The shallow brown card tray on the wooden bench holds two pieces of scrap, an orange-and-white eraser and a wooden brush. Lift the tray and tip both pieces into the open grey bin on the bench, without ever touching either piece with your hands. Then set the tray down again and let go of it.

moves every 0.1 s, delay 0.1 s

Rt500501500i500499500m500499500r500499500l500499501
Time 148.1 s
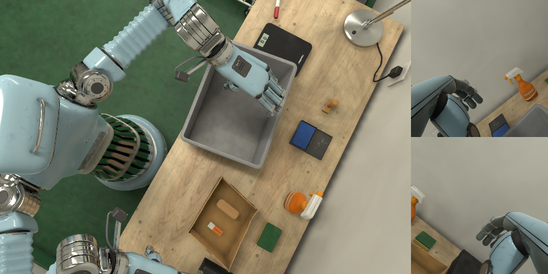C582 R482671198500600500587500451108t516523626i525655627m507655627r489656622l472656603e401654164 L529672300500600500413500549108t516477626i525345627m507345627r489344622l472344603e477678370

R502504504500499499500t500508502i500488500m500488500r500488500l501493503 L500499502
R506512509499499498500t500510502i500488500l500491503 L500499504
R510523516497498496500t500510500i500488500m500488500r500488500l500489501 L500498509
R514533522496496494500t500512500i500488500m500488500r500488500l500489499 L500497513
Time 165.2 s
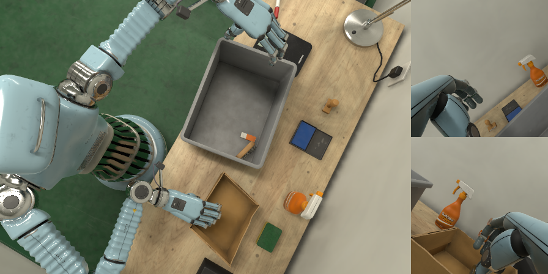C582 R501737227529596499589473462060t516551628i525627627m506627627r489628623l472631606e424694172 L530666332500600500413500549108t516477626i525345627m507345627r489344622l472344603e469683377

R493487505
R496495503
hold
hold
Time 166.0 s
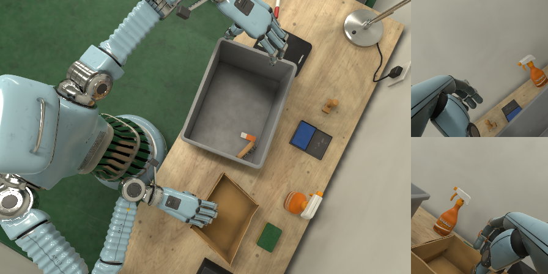C582 R498732228528596498589473462060t516551628i525627627m506627627r489628623l472631606e425692172 L530666332500600500413500549108t516477626i525345627m507345627r489344622l472344603e469683377

hold
hold
hold
hold
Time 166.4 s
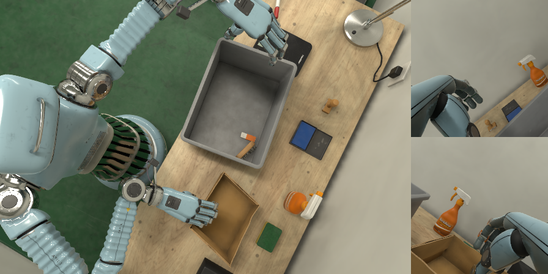C582 R498732228528596498589473462060t516551628i525627627m506627627r489628623l472631606e425692172 L530666332500600500413500549108t516477626i525345627m507345627r489344622l472344603e469683377

done
